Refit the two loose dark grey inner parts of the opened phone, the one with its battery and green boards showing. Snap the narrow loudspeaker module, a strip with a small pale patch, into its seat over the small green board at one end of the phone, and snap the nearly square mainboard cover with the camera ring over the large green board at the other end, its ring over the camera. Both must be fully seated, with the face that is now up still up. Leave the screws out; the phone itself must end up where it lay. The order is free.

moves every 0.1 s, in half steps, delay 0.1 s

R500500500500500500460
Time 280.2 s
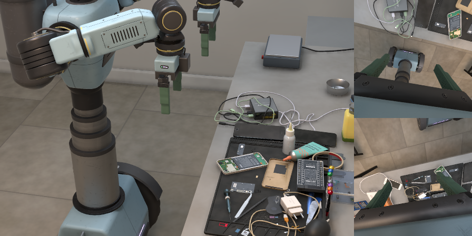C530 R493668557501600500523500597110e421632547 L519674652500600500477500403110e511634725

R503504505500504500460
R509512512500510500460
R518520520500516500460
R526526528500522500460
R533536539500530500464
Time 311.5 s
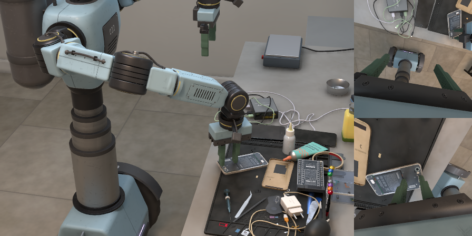C530 R532738591498600503405499468023e468654566 L519674652500600500477500403110e511634725

R500502500495500497500
R500506500
R500508500
R500508500
R500506500
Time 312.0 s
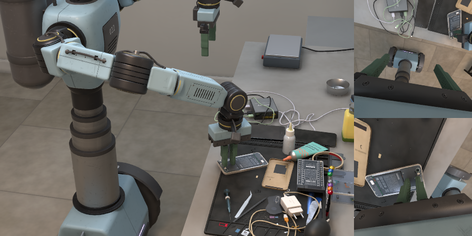C530 R532739591500600500405500468014e468654566 L519674652500600500477500403110e511634725

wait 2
R500510500
R500514500
R500520500
R500524500
R500526500
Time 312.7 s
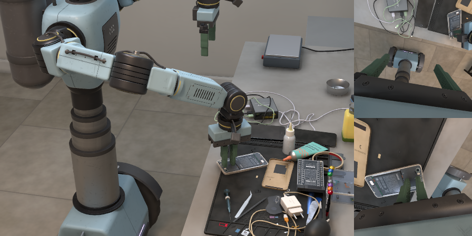C530 R532739591500600500405500468014e469654567 L519674652500600499477500403110e511634725

R500530500
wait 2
R500522500
R500512500500500500500
R500496500
R498478501
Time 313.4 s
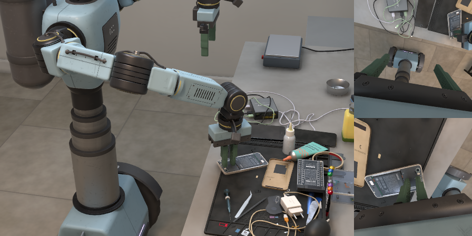C530 R532739591499600500405499468014e469654567 L519674652500600500477500403110e511634725

R492448502
R483426505500500500540
R473418507500500500540
R465422507500500500540
R453440510500500500540e461458479
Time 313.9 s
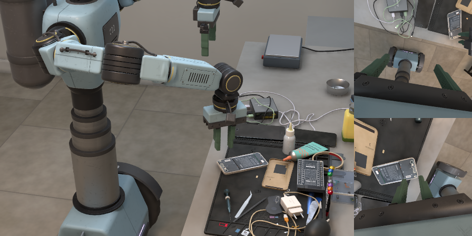C530 R527723592500600500405500468035e464646564 L520674652500600500477500403110e511634725

R446464515500500500540e461466479
R450484513500500500540
R459496509500500500540
R469500506
R479500506
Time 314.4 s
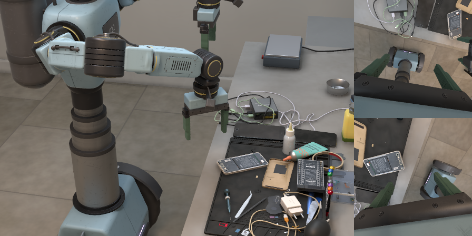C530 R515716595500600500405500468105e454639558 L519674652500600500477500403110e511634725

R488500503
hold
hold
hold
hold
